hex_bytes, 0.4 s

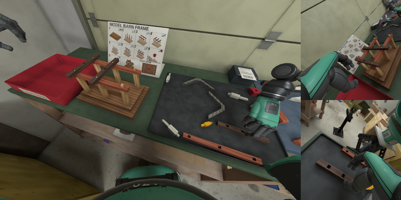R 409 389 168, -1 100 0, -41 0 -91, 36, tips 15 21 124, 24 72 126, 6 72 125, -10 41 66, -22 40 59. L -460 147 364, 30 93 19, -77 36 -53, 36, tips 15 -21 124, 23 -73 126, 6 -73 126, -10 -41 66, -22 -39 59. Base. Camera 448, 1 78 62, 100 -1 0

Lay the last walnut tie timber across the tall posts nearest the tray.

8057FA91F80B8197FFA028008008008008008008008008008008008008008008008008008008008008009DD800800800800800800800800800800800800800800800800800800
